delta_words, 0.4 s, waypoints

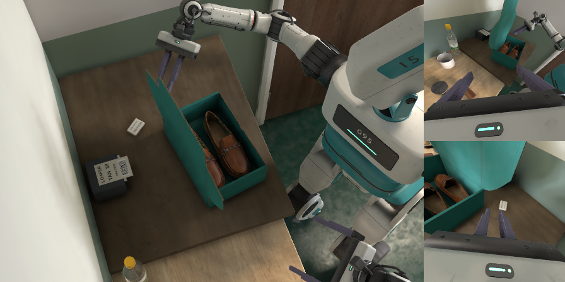R -153 1614 1004, -34 61 -72, -91 -3 41, 25. L 242 1468 444, -64 53 55, 46 -31 83, 128. Base. Camera 1722, 0 89 45, 100 0 0

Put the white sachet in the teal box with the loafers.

R left 21 down 9 near 1 tipnear 2 cw 3 L right 0 B500500500
